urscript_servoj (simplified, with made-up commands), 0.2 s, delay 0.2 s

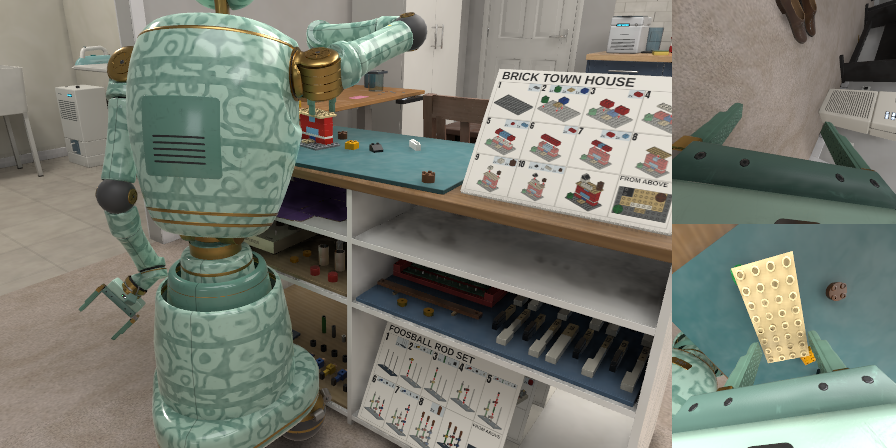R joints 129 40 -101 116 138 -104 55, 478 -154 903, 1 -1 -100, 78 -62 1, 65. L joints -15 0 3 63 114 81 17, 18 392 362, -43 63 -64, -4 70 72, 110. Torso joints 161. Base. Camera -1089 -561 1148, 91 21 -36, 22 -97 -1
right: servoj([2.2500, 0.7011, -1.7608, 2.0317, 2.4062, -1.8168, 0.9630])
right: rq_move(103)
left: servoj([-0.2547, 0.0077, 0.0561, 1.0965, 1.9977, 1.4131, 0.3007])
left: rq_move(0)
set_torso([0.161])
set_base([0.000, 0.000, 0.0000])

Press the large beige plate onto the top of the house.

right: servoj([2.2508, 0.5935, -1.7501, 1.9014, 2.4354, -1.8290, 0.9460])
right: rq_move(196)
left: servoj([-0.2540, 0.0079, 0.0562, 1.0951, 1.9981, 1.4125, 0.3010])
set_base([0.000, 0.000, -0.0004])
